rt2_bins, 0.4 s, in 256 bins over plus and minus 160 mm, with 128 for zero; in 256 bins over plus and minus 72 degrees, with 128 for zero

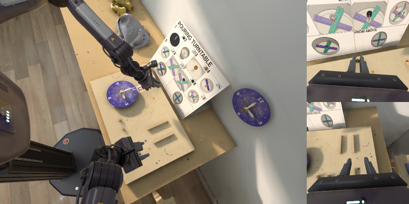R 431 -221 124, 61 1 -79, 2 -100 0, 39. L 638 66 69, 63 -17 -75, -27 -96 0, 11. Base. Camera 390 -301 767, 24 36 -90, 91 -42 7

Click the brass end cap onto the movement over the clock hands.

0 128 128 128 128 128 128 164 81 136 155 128 129 127 255 128 128 128
